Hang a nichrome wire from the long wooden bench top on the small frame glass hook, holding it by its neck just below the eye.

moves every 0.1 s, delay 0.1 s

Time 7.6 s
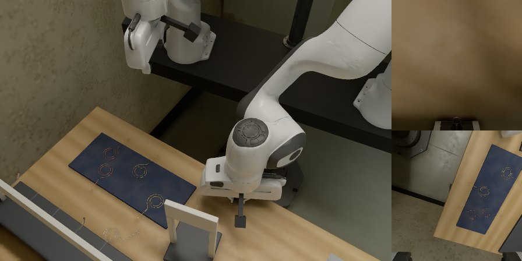C552 R474632405503600495479496402080e498557523 L524711357500600500400500507007e602585403

L493478502500493500500
L485476503500485500500
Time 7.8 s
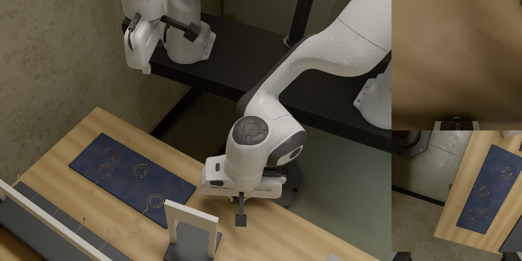C552 R474632405503600495479496402080e498557523 L523707357500600500400500503007e603583405

L478480505501477500500
L474487506500473500500
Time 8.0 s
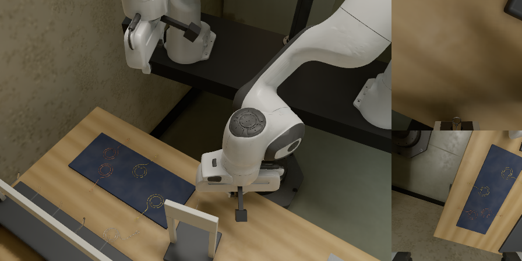C552 R474632405503600495479496402080e498557523 L520702358500600500401500489007e602582407

L476494506500473500500
L478500505500474500500
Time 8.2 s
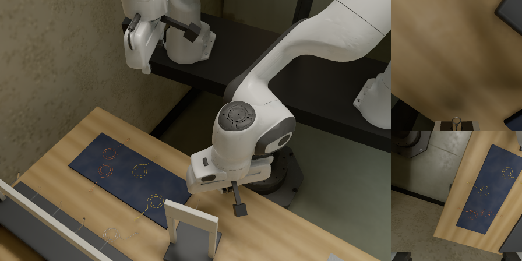C552 R474632405503600495479496402080e498557523 L514699359500600500405500467007e599584409

L479502503500474500500
L479504502499474500500
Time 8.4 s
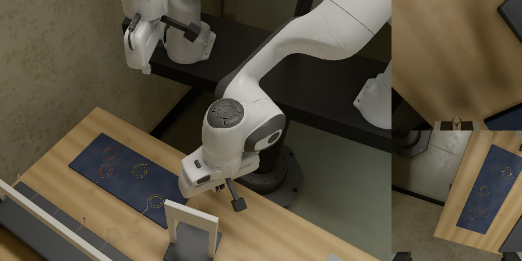C552 R474632405503600495479496402080e498557523 L509700360500600500414500448007e596586410

L481507500499474500500
L484511498500477500500
